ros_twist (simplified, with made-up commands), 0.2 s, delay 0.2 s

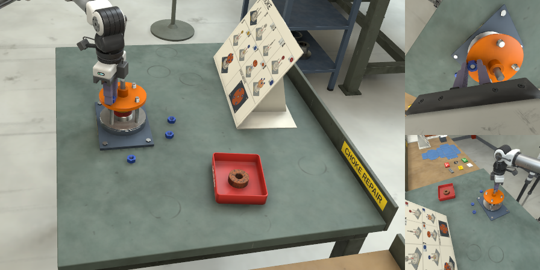R 633 -153 125, 0 0 -100, 64 77 0, 21. Base. Camera 322 -1219 896, 39 68 -62, 90 -43 10

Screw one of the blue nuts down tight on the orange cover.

twist: {linear: {x: 0.000, y: 0.000, z: 0.000}, angular: {x: 0.03, y: 0.00, z: -2.19}}
gripper: {position: 0.000}
cmd_vel: {linear: {x: 0.000, y: 0.000}, angular: {z: 0.00}}
